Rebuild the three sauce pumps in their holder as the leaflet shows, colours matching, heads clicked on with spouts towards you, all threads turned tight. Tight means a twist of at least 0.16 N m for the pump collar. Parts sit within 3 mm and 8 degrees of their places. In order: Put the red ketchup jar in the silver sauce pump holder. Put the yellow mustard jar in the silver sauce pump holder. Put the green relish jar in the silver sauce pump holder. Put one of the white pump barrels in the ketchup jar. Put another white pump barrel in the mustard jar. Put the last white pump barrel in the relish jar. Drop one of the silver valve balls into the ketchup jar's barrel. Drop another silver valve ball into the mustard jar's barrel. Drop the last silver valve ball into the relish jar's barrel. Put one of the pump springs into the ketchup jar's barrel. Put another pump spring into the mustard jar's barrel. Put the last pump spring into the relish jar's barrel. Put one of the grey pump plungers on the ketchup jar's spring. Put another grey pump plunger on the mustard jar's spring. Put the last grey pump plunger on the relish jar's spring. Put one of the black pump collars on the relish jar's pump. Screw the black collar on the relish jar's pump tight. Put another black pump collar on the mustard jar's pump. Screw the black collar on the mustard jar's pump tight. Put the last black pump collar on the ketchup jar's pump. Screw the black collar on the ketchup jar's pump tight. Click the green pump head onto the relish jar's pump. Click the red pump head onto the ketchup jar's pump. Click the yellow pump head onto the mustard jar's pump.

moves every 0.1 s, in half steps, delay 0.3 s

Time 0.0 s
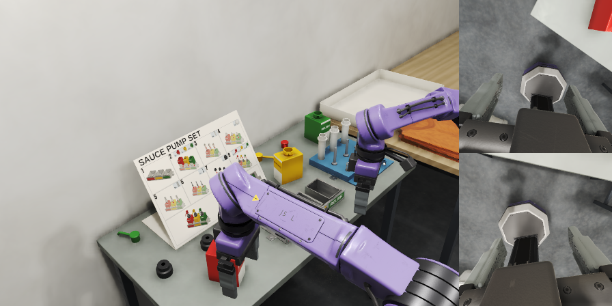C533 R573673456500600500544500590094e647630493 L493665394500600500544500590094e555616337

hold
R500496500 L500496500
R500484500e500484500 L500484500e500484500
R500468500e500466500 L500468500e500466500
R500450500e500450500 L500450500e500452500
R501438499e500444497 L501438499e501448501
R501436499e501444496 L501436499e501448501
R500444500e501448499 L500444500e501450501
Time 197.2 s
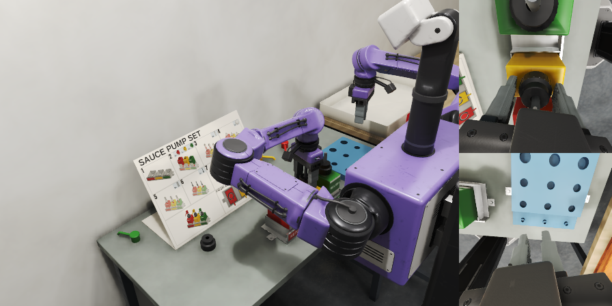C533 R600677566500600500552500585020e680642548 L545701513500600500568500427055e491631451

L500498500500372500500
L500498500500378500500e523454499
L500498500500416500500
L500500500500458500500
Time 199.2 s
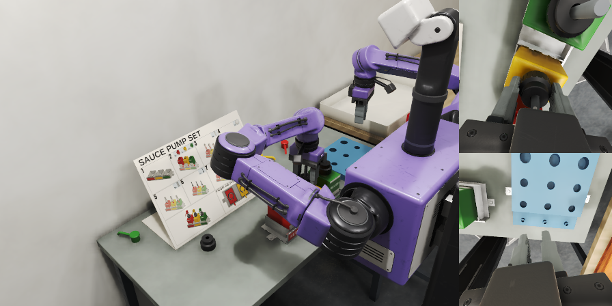C533 R600677566500600500552500585020e680641548 L545700513500600500570500429046e491632451

L500502500500544500500
L499502499500550500500
L499502499500576500500e496530502
L500502500500598500500
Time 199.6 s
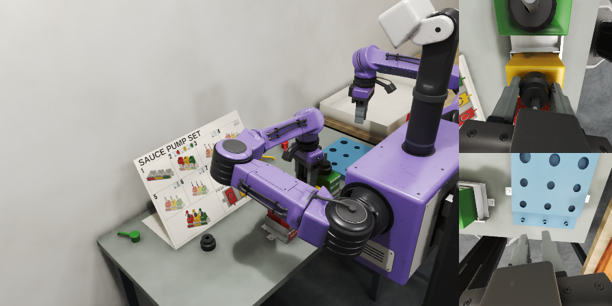C533 R600677566500600500552500585020e680641548 L546701513500600500546500411046e490635451

L500502500500594500500e494542500
L501502499500572500500
L500500500500556500500
L500500500500548500500
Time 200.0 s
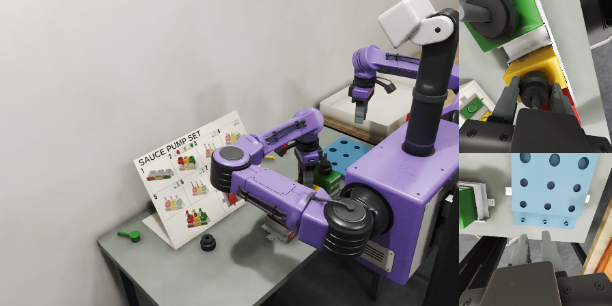C533 R600677566500600500552500585020e680641548 L545701513500600500505500400046e490639451

L500500500500546500500
L500500500500550500500e499526501
L499500499500574500500
L500502500500598500500e499542499
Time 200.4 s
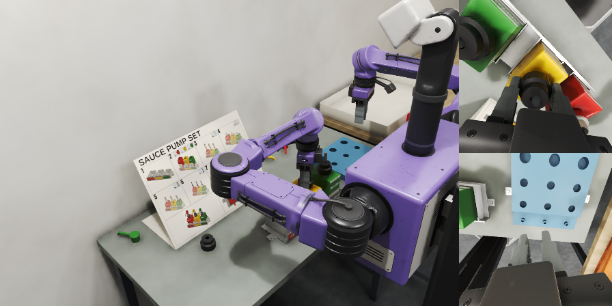C533 R600677566500600500552500585020e680641548 L546701513500600500469500405046e489644451

L500502500500592500500
L501502499500574500500
L501500499500554500500e503522503
L500500500500548500500
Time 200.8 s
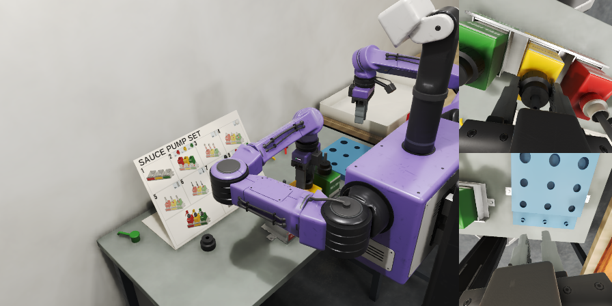C533 R600677566500600500552500585020e680641548 L545701513500600500433500426046e489648451

L501500499500544500500
L500502500500550500500
L501502499500576500500e504534498
L500502500500598500500
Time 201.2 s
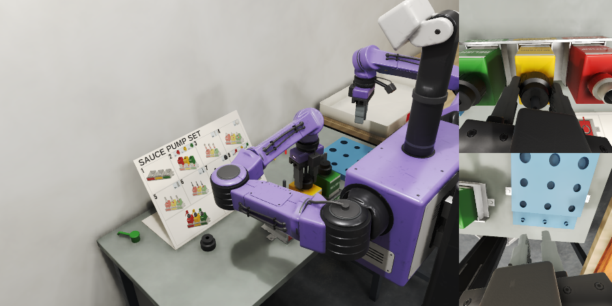C533 R600677566500600500552500585020e680642548 L545701513500600500412500452046e489652451

L500502500500594500500e509540502
L500502500500572500500
L500502500500554500500
L500502500500548500500e506522500
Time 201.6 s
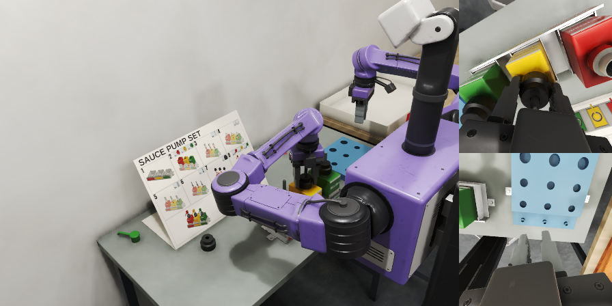C533 R600677566500600500552500585020e680641548 L545701513500600500400500496046e490657451

L501502499500546500500
L501500499500550500500
L500500497500576500500e510532501
L500500500500598500500
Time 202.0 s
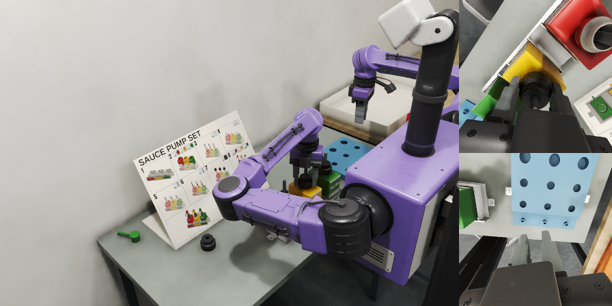C533 R600677566500600500552500585020e680642548 L546701513500600500404500529046e491661451

L500502500500588500500
L500502500500560500500
L500502500500538500500e509516502
L500502500500530500500
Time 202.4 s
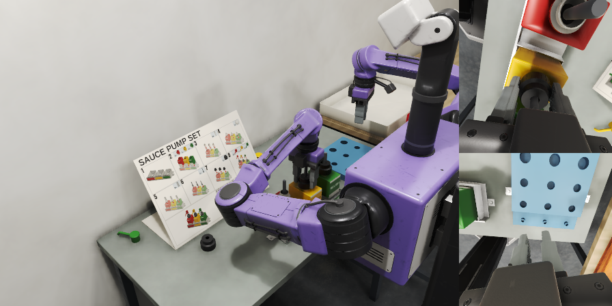C533 R600677566500600500552500585020e680642548 L545701513500600500427500568046e492666451

L500500500500528500500
L501500499500528500500
L500500500500536500500
L501500499500538500500e510520501
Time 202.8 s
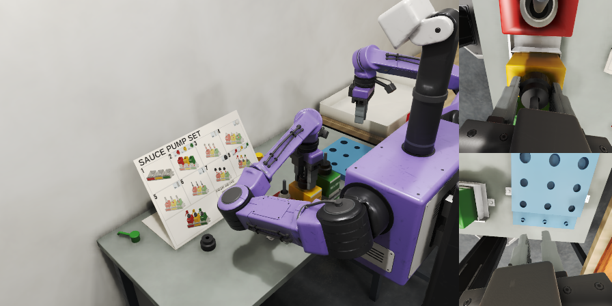C533 R600677566500600500552500585020e680641548 L545701513500600500447500585045e494669451

L500500500500530500500
hold
hold
hold
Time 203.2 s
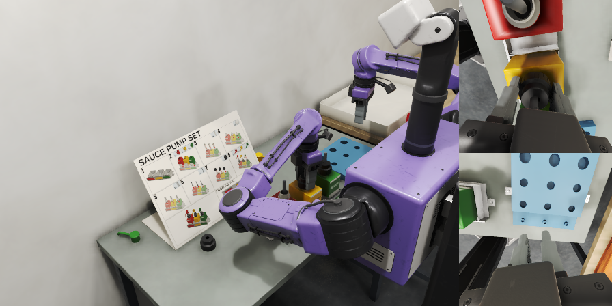C533 R600677566500600500552500585020e680641548 L545701513500600500462500592046e494671451

L499500499500502500510
L499500499500502500509
hold
hold
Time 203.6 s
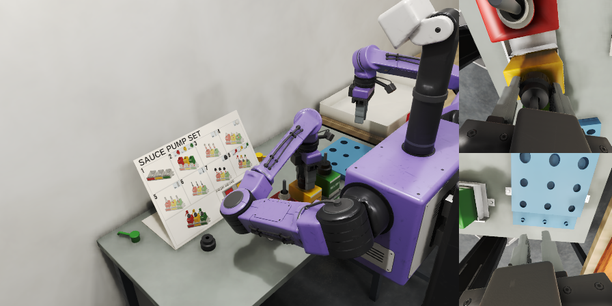C533 R600677566500600500552500585020e680641548 L546701513500600500465500594055e495672451

L500496500
L500474500
L500444500500498500500
L496410499500478500500
L486394498500454500504
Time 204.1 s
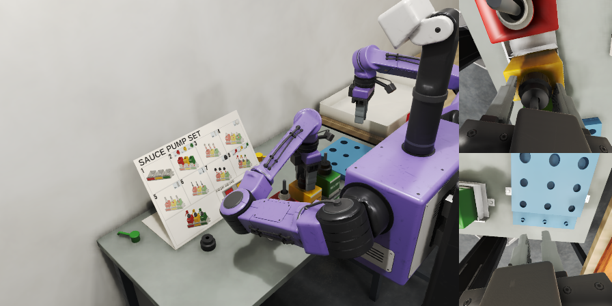C533 R600677566500600500552500585020e680641548 L545701513500600500466500594054e495672451

L454406494500426500500e468392485
L423436490500408500500e459420458
L399482484500396500500e452456436
L388520481500394500500e455486430
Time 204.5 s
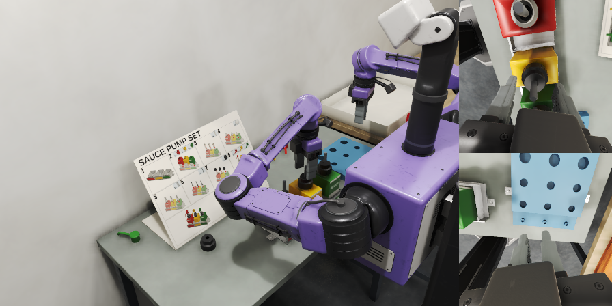C533 R600677566500600500552500585020e680642548 L544685513500600500451500587058e490654452

L387546477500394500500e456504423
L389554471500394500504e460514419
L390554464500394500500e464510417
L393554458500394500500e470512417
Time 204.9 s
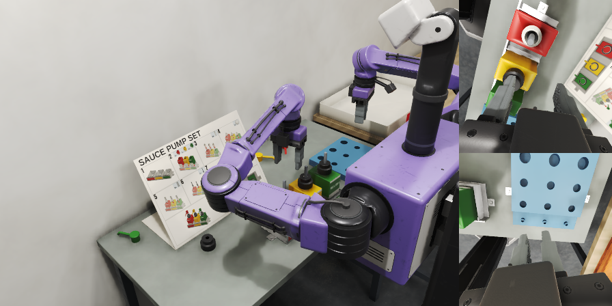C533 R600677566500600500552500585020e680641548 L529681511500600500412500548058e484648443

L394554451500394500500e474506415
L398552446500394500500e480508415
L400554440500394500500e484506410
L403552437499394501504e490508418
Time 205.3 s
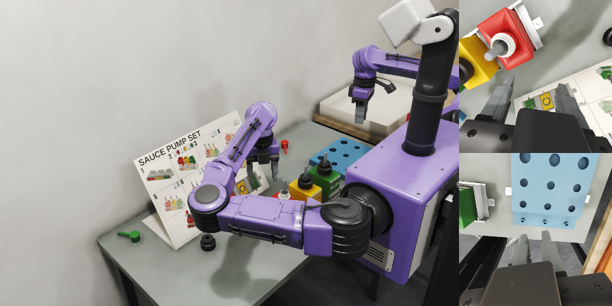C533 R600677566500600500552500585020e680642548 L509691505500600500401500484062e477651429

L406556434499394501500e494508420
L406556437500394500500e499510424
L407562441500394500500e502512432
L411566450500398500500
